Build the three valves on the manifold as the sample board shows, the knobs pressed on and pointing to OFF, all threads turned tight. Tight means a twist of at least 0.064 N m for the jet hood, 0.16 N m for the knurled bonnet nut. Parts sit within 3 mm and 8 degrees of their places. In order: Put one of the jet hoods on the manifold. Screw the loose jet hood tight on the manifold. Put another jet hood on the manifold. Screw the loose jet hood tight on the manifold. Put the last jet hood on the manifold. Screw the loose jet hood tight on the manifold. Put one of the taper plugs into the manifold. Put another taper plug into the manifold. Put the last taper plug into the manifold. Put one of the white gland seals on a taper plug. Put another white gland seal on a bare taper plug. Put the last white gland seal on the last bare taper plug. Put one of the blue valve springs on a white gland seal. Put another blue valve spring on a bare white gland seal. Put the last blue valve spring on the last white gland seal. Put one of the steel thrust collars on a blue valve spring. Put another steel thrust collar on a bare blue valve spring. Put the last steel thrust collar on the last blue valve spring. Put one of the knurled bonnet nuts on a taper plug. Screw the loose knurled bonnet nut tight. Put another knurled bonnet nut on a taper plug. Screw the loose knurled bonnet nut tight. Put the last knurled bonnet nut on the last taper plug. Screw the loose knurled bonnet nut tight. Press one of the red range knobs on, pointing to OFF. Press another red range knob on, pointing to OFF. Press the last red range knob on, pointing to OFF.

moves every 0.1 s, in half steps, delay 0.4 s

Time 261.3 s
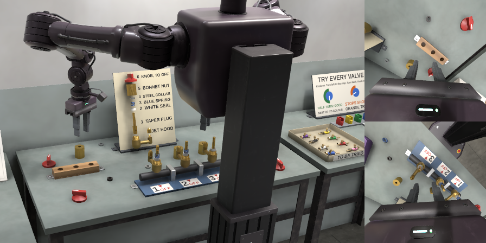C523 R536677653500600500466500406033e585581696 L426686645500600500449500414037e415582580

R582548546
R581554539e598536455
R578558533e591540447
R578564525e577534447 Le504502507
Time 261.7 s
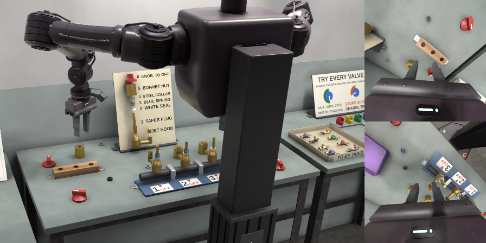C523 R553683666500600500466500406033e611582694 L426686645500600500449500414037e415581580

R572566518e555522459
R556564510e535528467
R535552505
R520542501
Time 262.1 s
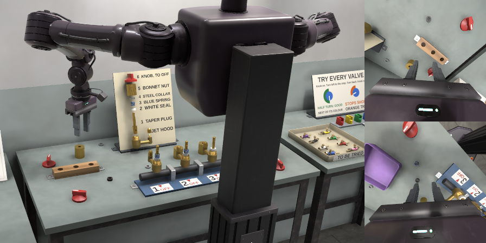C523 R573697675500600500465500406033e637590681 L426686645500600500449500414037e415581581

R507522499
hold
hold
hold
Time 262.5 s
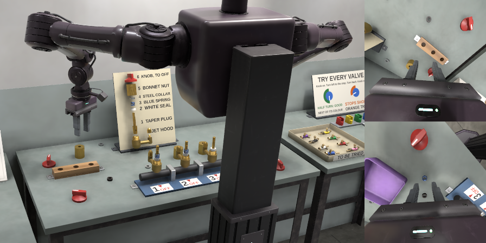C523 R582709677500600500466500406033e642594676 L426686645500600500449500414037e415582580

hold
R500516500
R499534501
R500542500
R501538499
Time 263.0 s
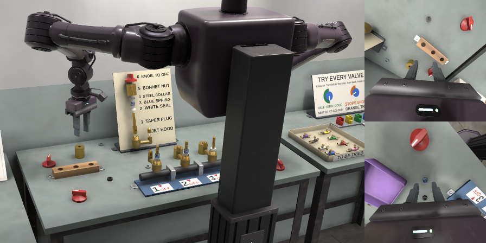C523 R582711677500600500466500406033e642595676 L426686645500600500449500414037e415582580

R501528499
R501518499
R500510497
hold
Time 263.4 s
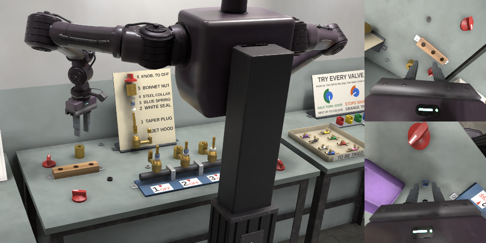C523 R582718677500600500466500406033e639597678 L426686645500600500449500414037e415582580

hold
R500498500500500500479
hold
R501498499
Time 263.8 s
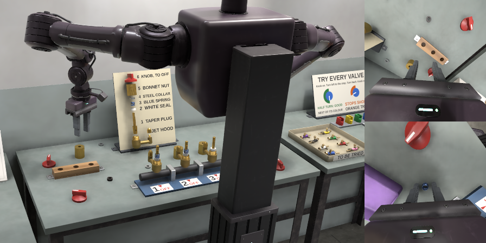C523 R582722677500600500466500406033e637600679 L426686645500600500449500414037e415582580

hold
hold
hold
hold
hold
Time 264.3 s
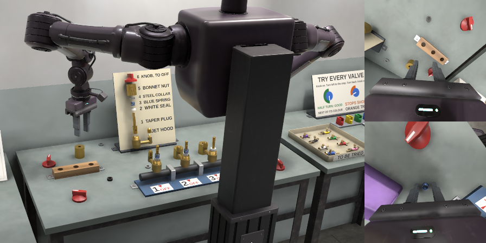C523 R582722677500600500466500406033e637600679 L426686645500600500449500414037e415582580

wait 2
R492482494
R481460488
R465442481e491484511
R448434474e480486522
R436428473e462488533
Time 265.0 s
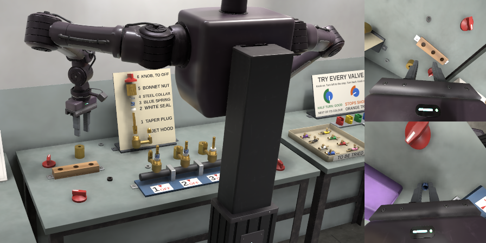C523 R582721677500600500466500406017e637599679 L426686645500600500449500414037e415582580

R431428474500500500500e451488538
R429428474
R429432468
R429434463
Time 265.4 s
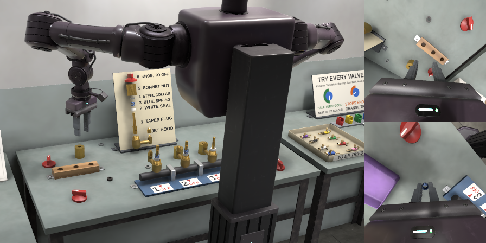C523 R574710674500600500466500406017e636597681 L426686645500600500449500414037e415582580

R431436456e405476540
R441446446e394460534
R452460441e396452527
R467484451e422476513
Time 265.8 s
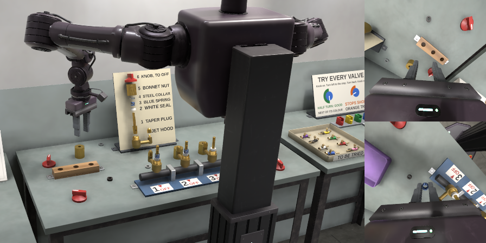C523 R559694668500600500466500406017e623595689 L426686645500600500449500414037e415582580

R484502466e456502506
R496508481e480504502
Re496500501
hold
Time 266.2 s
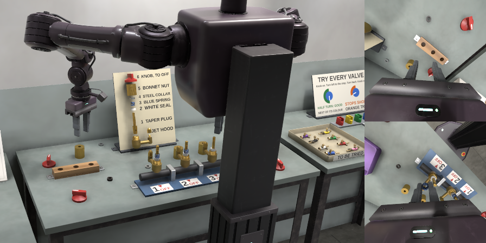C523 R545683657500600500466500406017e601587696 L426686645500600500449500414037e415582580

hold
R500502500
R500506500
R501508499
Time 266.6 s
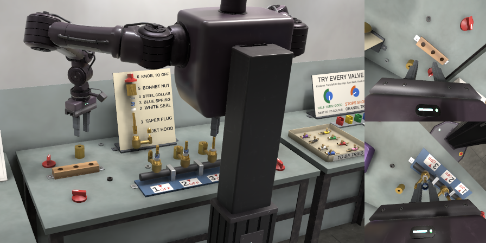C523 R543683652500600500466500406017e594587697 L426686645500600500449500414037e415582580

R503508500
R503508500
R504508499
hold
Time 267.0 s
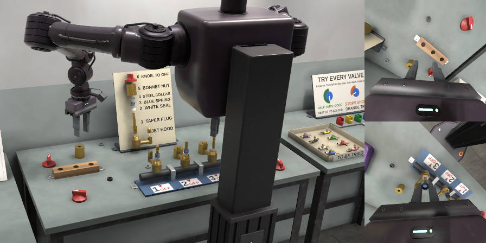C523 R542684652500600500466500406017e594588697 L426686645500600500449500414037e415582580

hold
hold
R503506497
R503516497
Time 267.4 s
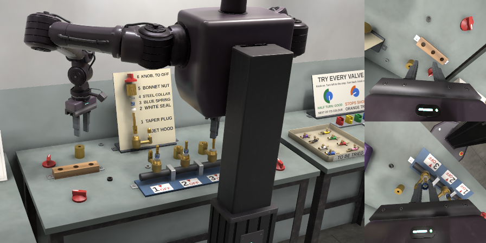C523 R542686652500600500466500406017e594589697 L426686645500600500449500414037e415582580

R503524497
R501528499
R503530500
R503528500
R501520499
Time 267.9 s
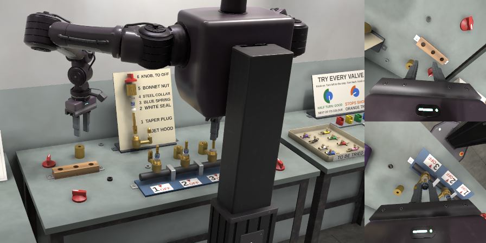C523 R543688652500600500466500406017e594590697 L426686645500600500449500414037e415582580

R501514499500500500517
hold
hold
hold
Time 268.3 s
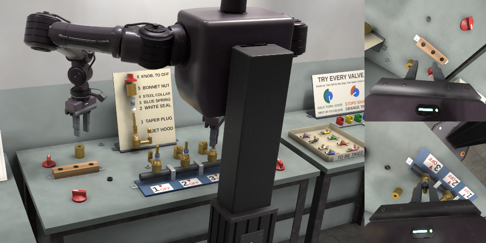C523 R542695652500600500466500406017e593595696 L426686645500600500449500414037e415582580

R503500500
hold
hold
hold
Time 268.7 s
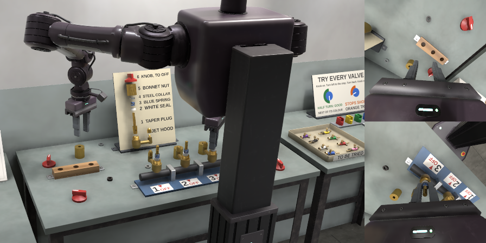C523 R542696652500600500466500406019e593596696 L426686645500600500449500414037e415582580

R503474500500502500504
R504446504
R512424519500504500500e532448502
R522418535500504500500e554438499
R531430559500504500500e580444488
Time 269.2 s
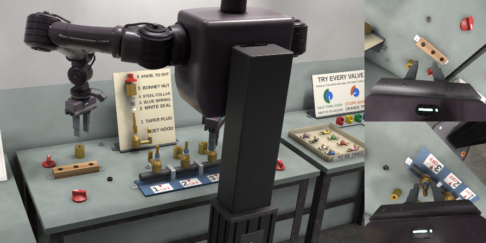C523 R542696652500600500466500406034e593596696 L426686645500600500449500414037e415582580

R540450580500504500500
R547476593500504500500
R547498599500504500500
R547518599500504500500
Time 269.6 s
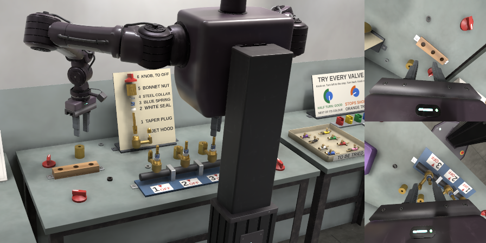C523 R544682657500600500463500407038e600586696 L426686645500600500449500414037e415582580

R547528596500504500500
R544534593501504499500e530504485
R543538592501504499500e513504493
R541542590503504500500e506508497
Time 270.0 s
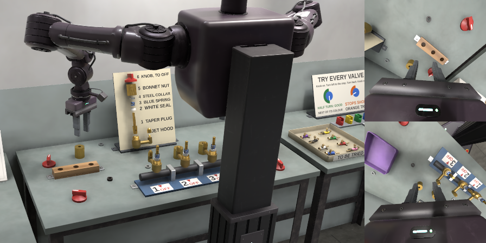C523 R553675677500600500460500408038e621581690 L426686645500600500449500414037e415582580

R543548589501504501500
R543550586500506500500
R541552585
R539554585503504500500
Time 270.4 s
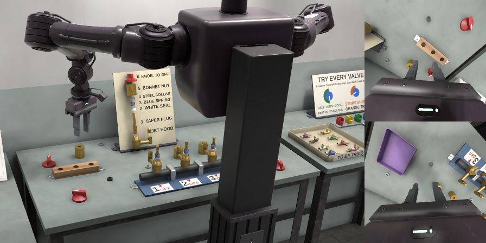C523 R563683698500600500458500409038e629582686 L426686645500600500449500414037e415582580

R537554583503504500500
R536554576500504500500
R532552569500504500500
R525542553503504500500
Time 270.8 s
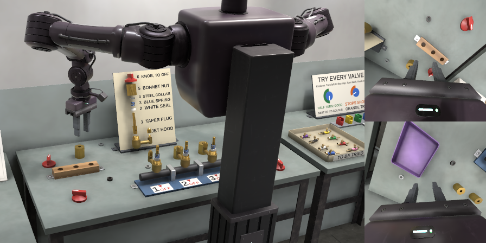C523 R572694718500600499455499411038e628586687 L426686645500600500449500414037e415582580

R517530533503504500500
R508514514
hold
hold
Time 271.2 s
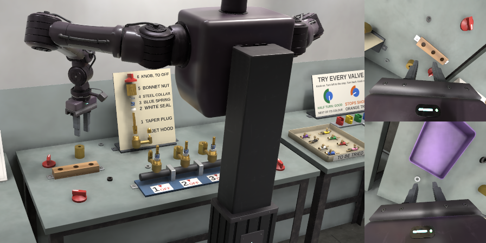C523 R580707735500600499452499412038e620592691 L426686645500600500449500414037e415582580

hold
hold
hold
R501516499e481508507
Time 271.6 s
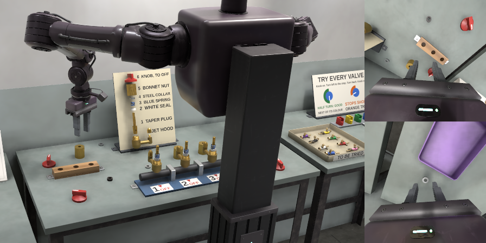C523 R582711740500600500451500413038e617595691 L426686645500600500449500414037e415582580

R500534497e473516506
R499540499
R500538497
R500530497
R500518497
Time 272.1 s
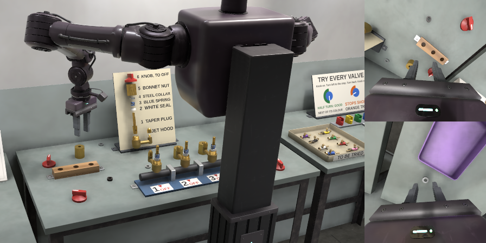C523 R582712740500600500450500413038e616595692 L426686645500600500449500414037e415582580

R500508497
hold
hold
R501498499500502500478
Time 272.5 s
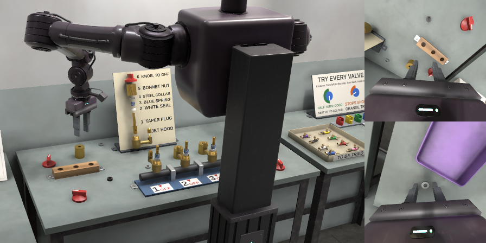C523 R582721740500600500451500413038e612600692 L426686645500600500449500414037e415582580

hold
hold
hold
hold
